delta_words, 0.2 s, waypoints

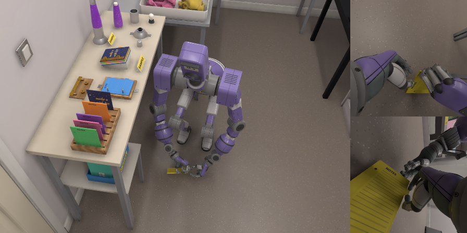R 87 1921 1079, -1 73 -68, 100 1 0, 8, tips 18 27 107, 19 56 107, 6 43 68, -10 41 61. L 149 1938 1115, -85 46 25, -13 -65 75, 19, tips 15 -30 124, 23 -64 126, 6 -64 125, -10 -40 66. Base. Camera 2012, 1 77 64, 100 -2 0

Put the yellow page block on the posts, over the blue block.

R right 0 tipaway 0 close 3t500501499i500497498m500500500r500500500 L left 10 down 7 away 7 tipaway 4 ccw 2 open 1t500500500i500500500m500500500r500500500 B500500500
